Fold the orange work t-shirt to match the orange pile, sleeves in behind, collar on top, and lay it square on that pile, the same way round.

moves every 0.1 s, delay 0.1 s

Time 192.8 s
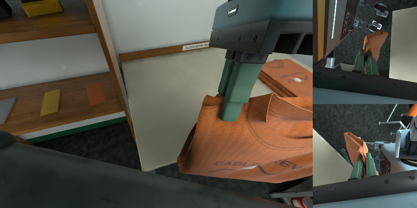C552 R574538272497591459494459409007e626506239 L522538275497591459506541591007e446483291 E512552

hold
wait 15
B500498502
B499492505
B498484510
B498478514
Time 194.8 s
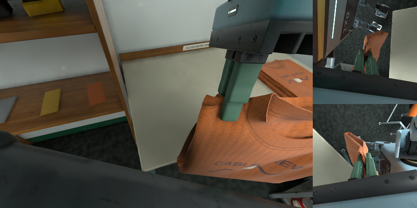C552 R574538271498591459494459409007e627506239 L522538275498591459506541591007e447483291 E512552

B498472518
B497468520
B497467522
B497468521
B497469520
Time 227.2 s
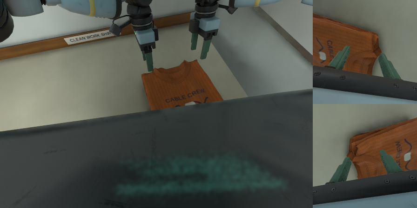C566 R540596350508596473527471408071e590527313 L490596335508596473473528592071e432522298 E491566

R506483479506500502500e525484485 L506482480506500502500
R507483477506500502503 L507483478506500502503
R507485477506500502500 L507484476506500502500
R507486477505500502500 L507486476505500501500
R506489479504500501500 L506489479504500501500e500478490
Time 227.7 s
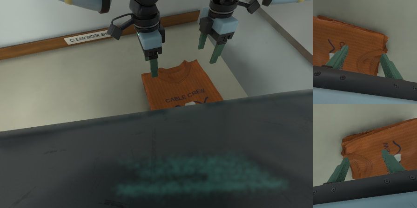C566 R544586337504599486528486405078e604519304 L494586322504599486472515595078e428509294 E491566

R505491483503500501500 L505491483503500501500e504480491
R503495490 L504494490502500501500e504487494
R501498496500500500503 L501498497501500500503e501496498
L500501500500500500500
hold
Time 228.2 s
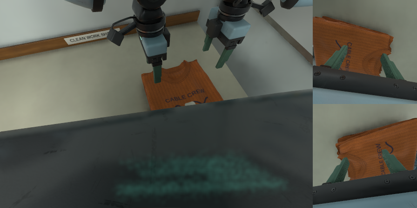C566 R545583331503599490528490404080e610518299 L495583316503600491472510595081e429501290 E491566

hold
hold
L500500500
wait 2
B496501500
B485506500
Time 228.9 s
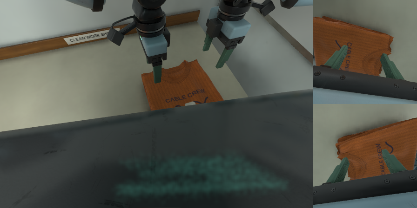C566 R545583331503599490528489405081e610518299 L495583316503599490472510595081e429501290 E491566

B470511500
B457516499
R499497495 B451518499
B452518499
B460515500
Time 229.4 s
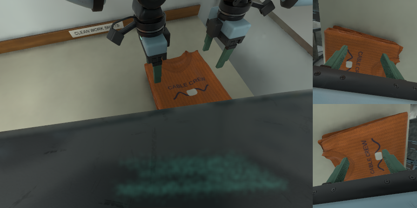C566 R545582331503599490528489405081e610518300 L495582316503599490472510595081e429501290 E491566

B474510500
B489504500
hold
hold
hold
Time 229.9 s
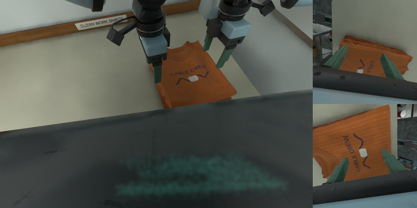C566 R545582331503599490528490404081e610518300 L495582316503600490472510595081e429501290 E491566

hold
hold
hold
hold
R506502496500500500493 L505502496499500499493e504499500
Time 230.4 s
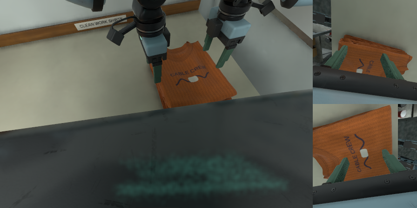C566 R545582331503599490528490404081e610518300 L495582316503599490472510595081e429501290 E491566

R512504490501500500485 L511504490497500498485e508499500
R517506486502500501500 L515505486496500498500e510500501
R519508486502500501489 L516507485496500497489e510502502
R519509486 L517508485496500496500e509501501
R519511484501500500489 L517510485495500496489e510505503
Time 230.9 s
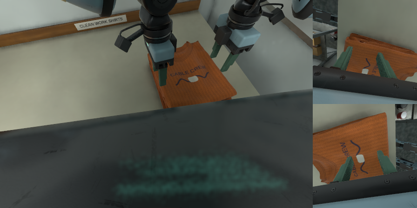C566 R551585327502600492528492404059e618520294 L500584312506599486472515595059e432501290 E491566

R519511484502500501500 L518509485495500496500
R519512485503500501488 L518511485495501496488
R518514486 L516513485494501496500
R516514487502499501487 L514514487494500496487
R513515489502499501500 L511515490494500495500
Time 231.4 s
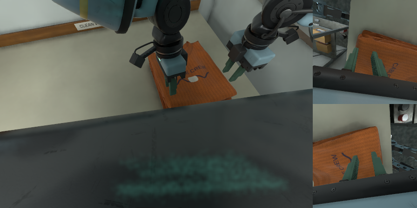C566 R562592318501600496528496404032e628526284 L510591303513596476475527593032e437506293 E491566

R510516491502500501496 L509515491494500495495
R506517493502500500500 L506516493495500497500
R504517495 L504516495497500498500
R503517496 L502517496
R502517497 L501517497
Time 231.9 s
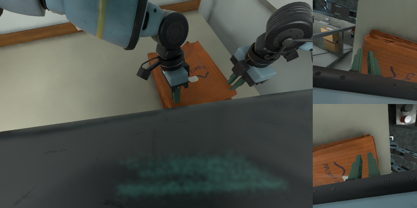C566 R567600313500600500529499404015e633532277 L515599298519592467477537590014e438515296 E491566

R501517497 L501517498e506507502
R501517498e500502501 L501517498e506507502
R501516498 L501516498e504508502
R500514500 L501515499e502509502
R500514499 L500514500e502509502
